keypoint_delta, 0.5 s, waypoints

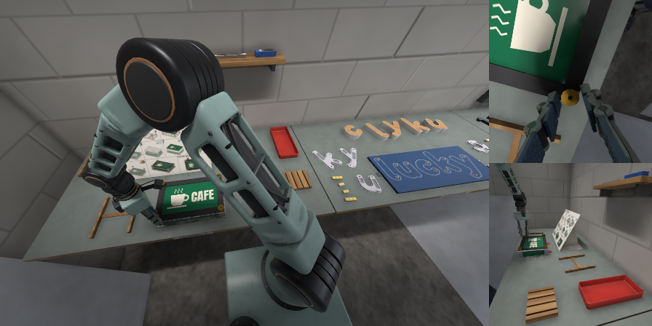R -342 604 239, 1 100 -1, 66 -1 -75, 33. Base. Head -8 50. Camera 690, 0 77 64, 100 0 0

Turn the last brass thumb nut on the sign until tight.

R499499499483500449516501555 B500500500
